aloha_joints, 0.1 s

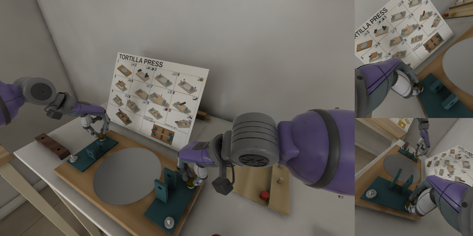R joints 115 32 -97 119 65 -53 34, 427 47 68, 0 -1 -100, 48 88 -1, 11, tips 15 34 124, 24 61 126, 6 57 124, -10 40 66. L joints 116 80 -96 94 98 -46 -15, 525 395 70, 0 1 -100, -90 43 1, 11, tips 15 -33 124, 24 -59 126, 6 -60 126, -10 -40 66. Torso joints 410. Base. Camera 178 22 446, 78 20 -59, 25 -97 0
[2.023, 1.390, -1.677, 1.638, 1.709, -0.807, -0.267, 0.12, 0.015, -0.033, 0.124, 0.024, -0.059, 0.126, 0.006, -0.060, 0.126, -0.010, -0.040, 0.066, 2.013, 0.560, -1.685, 2.081, 1.128, -0.917, 0.592, 0.11, 0.015, 0.034, 0.124, 0.024, 0.061, 0.126, 0.006, 0.057, 0.124, -0.010, 0.040, 0.066, 0.410, 0.000, 0.000, 0.000]

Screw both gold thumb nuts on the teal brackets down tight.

[2.006, 1.384, -1.677, 1.620, 1.740, -0.796, -0.314, 0.12, 0.015, -0.033, 0.125, 0.024, -0.059, 0.126, 0.006, -0.059, 0.126, -0.010, -0.040, 0.065, 2.017, 0.554, -1.712, 2.081, 1.092, -0.904, 0.646, 0.12, 0.015, 0.034, 0.124, 0.024, 0.060, 0.125, 0.006, 0.060, 0.125, -0.010, 0.040, 0.067, 0.410, 0.000, 0.000, 0.000]
